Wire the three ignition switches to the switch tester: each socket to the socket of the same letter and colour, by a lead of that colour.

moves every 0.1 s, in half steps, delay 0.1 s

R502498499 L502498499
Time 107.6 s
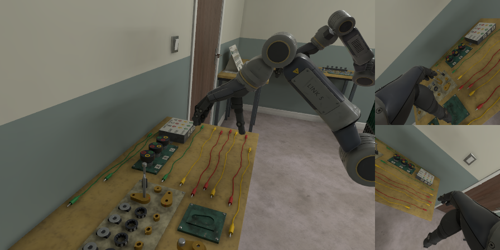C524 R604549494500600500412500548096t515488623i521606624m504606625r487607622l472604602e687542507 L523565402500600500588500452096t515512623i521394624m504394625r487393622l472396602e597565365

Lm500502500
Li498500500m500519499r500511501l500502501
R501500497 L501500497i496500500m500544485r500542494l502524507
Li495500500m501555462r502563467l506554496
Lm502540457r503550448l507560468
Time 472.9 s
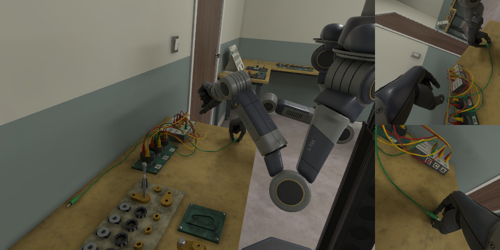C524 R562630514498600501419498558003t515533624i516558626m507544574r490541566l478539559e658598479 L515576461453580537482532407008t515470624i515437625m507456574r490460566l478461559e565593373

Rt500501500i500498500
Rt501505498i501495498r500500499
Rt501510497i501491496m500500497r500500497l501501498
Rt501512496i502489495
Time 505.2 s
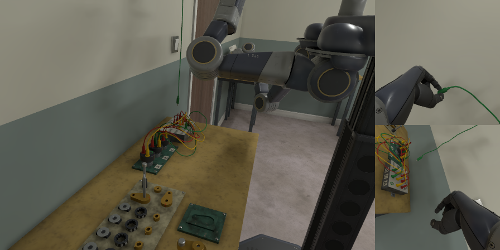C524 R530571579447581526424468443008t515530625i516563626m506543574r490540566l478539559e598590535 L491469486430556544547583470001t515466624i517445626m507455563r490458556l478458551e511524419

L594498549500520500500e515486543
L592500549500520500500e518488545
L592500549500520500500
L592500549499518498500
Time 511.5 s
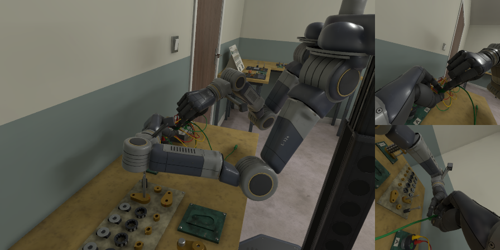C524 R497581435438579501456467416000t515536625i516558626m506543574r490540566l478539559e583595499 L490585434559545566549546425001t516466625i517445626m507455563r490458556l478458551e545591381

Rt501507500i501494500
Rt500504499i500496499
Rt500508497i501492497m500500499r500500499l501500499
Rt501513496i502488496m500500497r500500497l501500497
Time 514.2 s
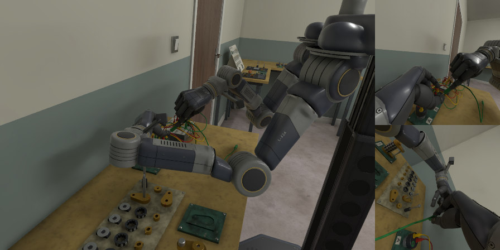C524 R494581437444583501452468418000t514537626i516553626m506545564r490541558l478541552e580593499 L483582428553555565542549424009t515470625i516436625m507456572r490459565l478460558e539585378

R469494522494512473500 L479500494488500537500l500501501
R469494522494512473500 L480502498490500536500m500500501e492488488
R469496522492514473500 L483506499490500536500
R471496521492514473500 L484508501490500536500
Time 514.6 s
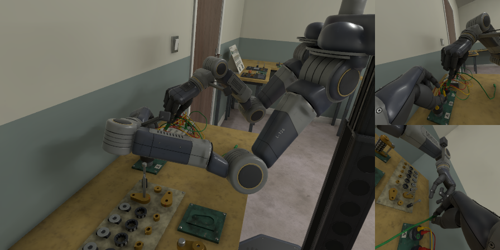C524 R487580442463593501438476425000t514537626i516553626m506545564r490541558l478541552e570586498 L476583426535573559528552420008t515470625i516436625m506457574r490460566l479461560e536582376

R471496521494514473500 L484508501490500535500
R470496524494512473500 L484510503490500535500
R468496524492512473500 L484510503490500536500
R466496525494514473500 L484510503490500536500
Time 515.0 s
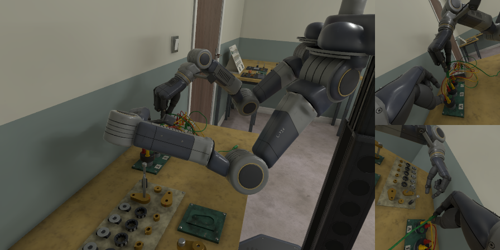C524 R479580448487599498425489434000t514537626i516553626m506545564r490541558l478541552e559575496 L470587426510585552511551415008t515470625i516436625m507457574r490460566l479461560e537583375

R463502528494512475500 L486510502490500536500
R459512529494510481500 L486512502490500536500
R466540527497506490500 L484512501492500534500
R479566519 L482512503492500534500
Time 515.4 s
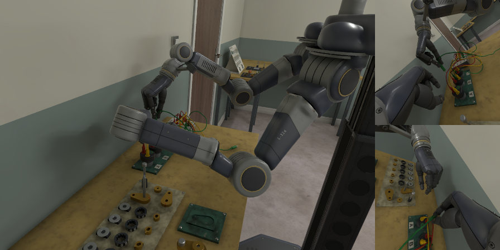C524 R471583453504600494419500441000t514537626i516553626m506545564r490541558l478541552e554567496 L465590426486588546498546411008t515470625i516436625m507457574r490460566l479461560e539585375

R491574511 L482514503490500536500
R499564504 L480514502490500536500
R502550501 L478516503490500535500
R502536499 L480516502491500532500
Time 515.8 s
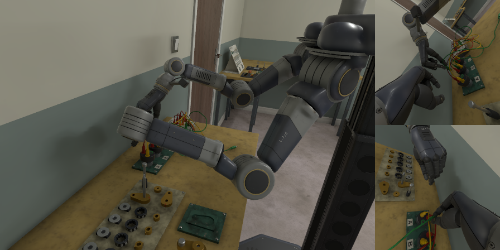C524 R468597455504600494419500441000t514537626i516553626m506545564r490541558l478541552e556570496 L460592426466585540487538409008t515470625i516436625m507457574r490460566l479461560e541587376

R502520499 L488508502496500520500
hold
R504498501 L502498501
hold
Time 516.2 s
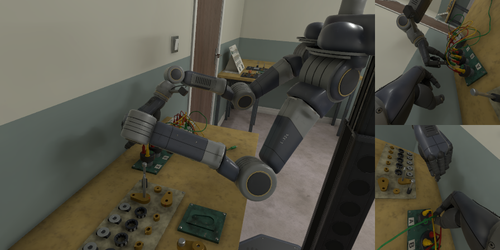C524 R468602455504600494419500441000t514537626i516553626m506545564r490541558l478541552e557572496 L456595426453580537482532407008t515470625i516436625m507457574r490460566l479461560e543588377

hold
hold
R502504501499500498500
R502512499501500496500
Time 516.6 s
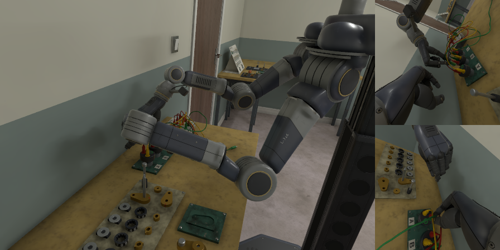C524 R468602455504600494419500441000t514537626i516553626m506545564r490541558l478541552e558572496 L456595426453580537482532407008t515470625i516436625m507457574r490460566l479461560e543588377

R502514499
R502514499501500498500
R504512501
R502508501
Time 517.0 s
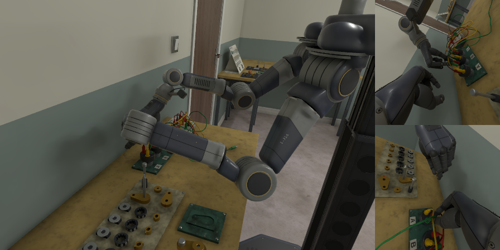C524 R468605455507600495419502441000t514537626i516553626m506545564r490541558l478541552e557572495 L456595426453580537482532407008t515470625i516436625m507457574r490460566l479461560e543588377

R503508503
R502508501
R502510501
R504510501
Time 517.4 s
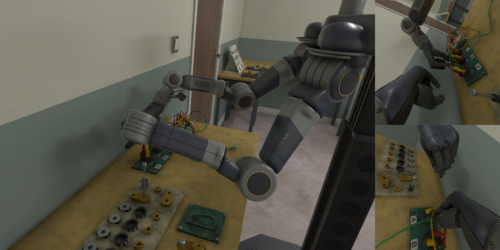C524 R468608455507600495419503441000t514537626i516553626m506545564r490541558l478541552e557572495 L456595426453580537482532407008t515470625i516436625m507457574r490460566l479461560e543588377

R505508503
R505506503
hold
hold
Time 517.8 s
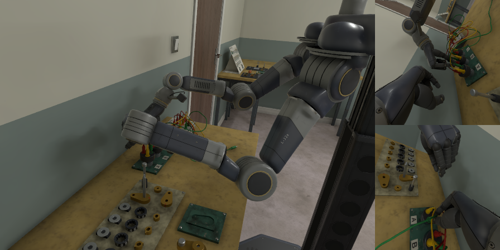C524 R468608455506600495419502441000t514537626i516553626m506545564r490541558l478541552e558572495 L456595426453580537482532407008t515470625i516436625m507457574r490460566l479461560e543588377

R507516502
R509528503
R509532503
R510534505
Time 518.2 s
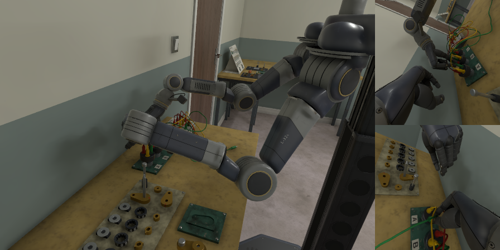C524 R469610455506600495419502441000t514537626i517553626m506545564r490541558l478541552e558573495 L456595426453580537482532407008t515470625i516436625m507457574r490460566l479461560e543588377

R510540505
R510544505
R510542505
R512536505
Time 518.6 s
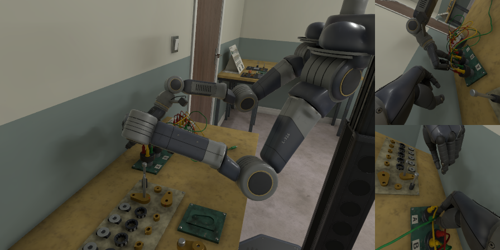C524 R469612455505600494419500441000t512537626i516553626m506545564r490541558l478541552e559574495 L457595426453580537482532407008t515470625i516436625m507457574r490460566l479461560e543588377

R510528505
R506516505
R503506503
R501498502
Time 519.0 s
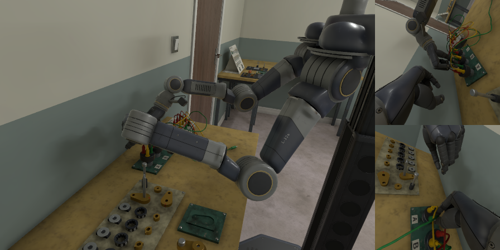C524 R469611455506600495419501441000t512537626i517553626m506545564r490541558l478541552e559574495 L456595426453580537482532407008t515470625i516436625m507457574r490460566l479461560e543588377

R502496501
hold
hold
hold
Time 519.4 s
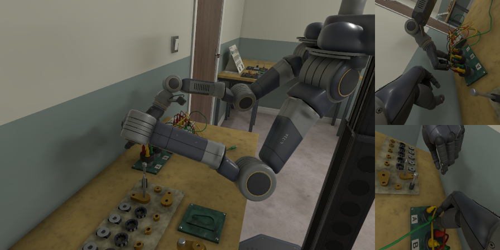C524 R468611455507600495419503441000t513537626i517553626m506545564r490541558l478541552e558573495 L456595426453580537482532407008t515470625i516436625m507457574r490460566l479461560e543588377

Rt503514496i501493497m500500501r500501500l500500501
Rt503505498i500500499m500499505r500500503l500500502
Rt502496499i498511501m500500506r500499504l501498505
Rt502493498i498512500m500500506r500498507l501498506
Rt502493498i499513499m500500507r500499505
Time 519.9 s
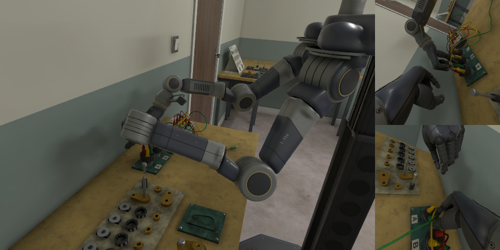C524 R468611455507600495419503441000t514535625i516556627m506544569r490541561l478540556e558573495 L456595426453580537482532407008t515470625i516436625m507457574r490460566l479461560e543588377

Rt501495499i500506498m500500507r500500504l500499502
Rt500499500i500502499l500500501
Rm500500504
R498488507500502500500 L502496499
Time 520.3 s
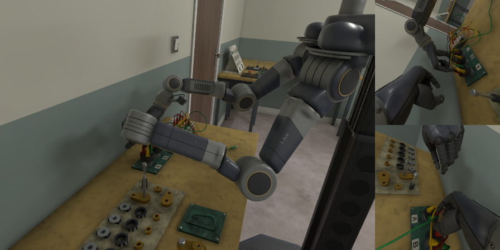C524 R469611455507600495419503441010t515529624i515565625m506544575r490540566l479539559e558573495 L456595426453580537482532407008t515470625i516436625m507457574r490460566l479461560e543588377

R491468517500506500500m499500501 L499492498
R490454522500514500500m499500501 L498488494
R495454518502526501500m500500499 L500484494
R502458512502534501500m500500498 L500482494
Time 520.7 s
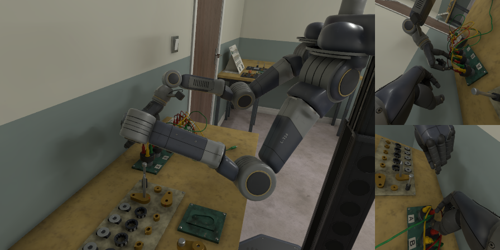C524 R467604458507600495415503448009t515530624i516564625m506543577r490540566l479539559e557572496 L456593425453580537482533407008t515470625i516436625m507457574r490460566l479461560e542587376

R512464505502536501500i499500500 L500482492
R519470500502536501500m500500498 L497482490e490488486
R524480497502536501500 L497480490
R529488498502536501500 L497480489
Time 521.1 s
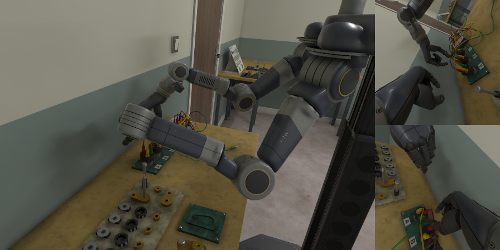C524 R469597459504600495404503474009t515530624i515564625m506544575r490540566l479539559e559575495 L455589423453580537482532407008t515470625i516436625m507457574r490460566l479461560e540585374

R533496498502536499500 L497478489
R532500496502536499500 L497478490
R530502497502536501500 L497478490498498501500
R530502497502536501500 L497478490
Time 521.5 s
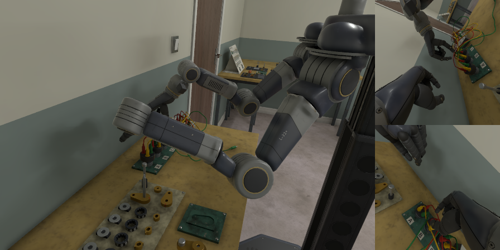C524 R474596458503600496400502498009t515530624i515564625m506544575r490540566l479539559e562578493 L454585421453580537482532407008t515470625i516436625m507457574r490460566l479461560e538583373

R530504497502536499500 L499480490500500500500
R530506497502536499500 L499482490
R530506495502536501500 L498482492
R530506497502536501500 L498484494
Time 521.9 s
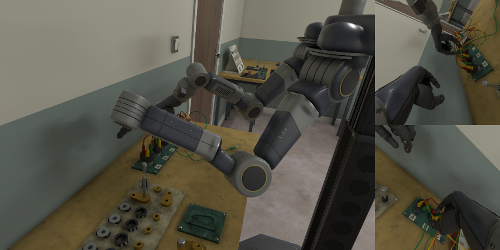C524 R480597457501600497403502526009t515530624i515564625m506544575r490540566l479539559e565581490 L453581418453580536483532407008t515470625i516436625m507457574r490460566l479461560e536581372

R530508497502536499500 L498484494
R530508497502536499500 L498484494
R530508497504536501500 L500486494
R532510496504536501500 L500488494
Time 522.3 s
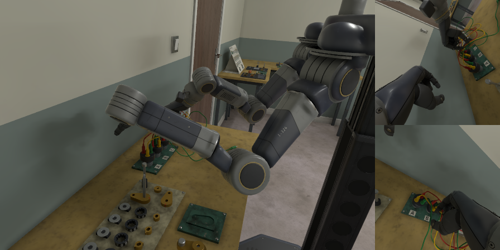C524 R487599456499600498414501551009t515530624i515564625m506544575r490540566l479539559e567582486 L451578416453580536483532407008t515470625i516436625m507457574r490460566l479461560e535579371

R534510496502536499500 L501488496
R535510498502534499500 L499490496
R537510497502532499500 L499492498
R529508498502526499500 L502494499
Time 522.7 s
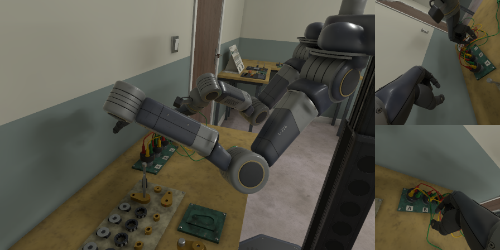C524 R494602456499600501432499573009t515530624i515564625m506544575r490540566l479539559e569583481 L451576415453580536483532407008t515470625i516436625m507457574r490460566l479461560e534578370

R515504500
hold
hold
hold
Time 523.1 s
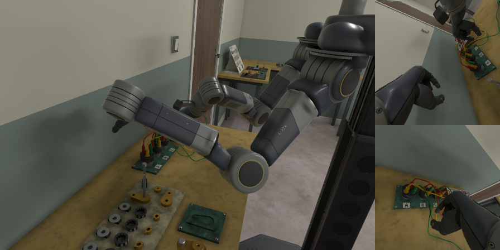C524 R497603455499600502440498580009t515530624i515564625m506544575r490540566l479539559e569583479 L451575415453580536483532407008t515470625i516436625m507457574r490460566l479461560e533577370

hold
hold
B497495500
B490487500
R506496505499500502500 B483477500
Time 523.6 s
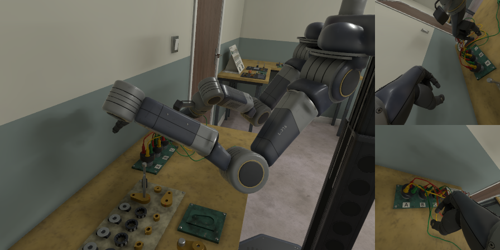C524 R498603456500600502440498580009t515530624i515564625m506544575r490540566l479539559e570583480 L451576415453580537483532407008t515470625i516436625m507457574r490460566l479461560e534577371

L512490507 B476468499
R510496505 B471461499
B467455499
B465451500
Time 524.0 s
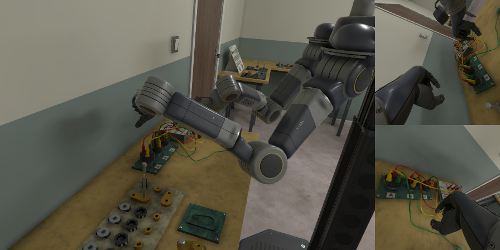C524 R514603467499600501441498580009t515530624i515564625m506544575r490540566l479539559e584583489 L468575427453580537482532407008t515470625i516436625m507457574r490460566l479461560e548578380

B463450500
B462450499
B463451499
B466453499
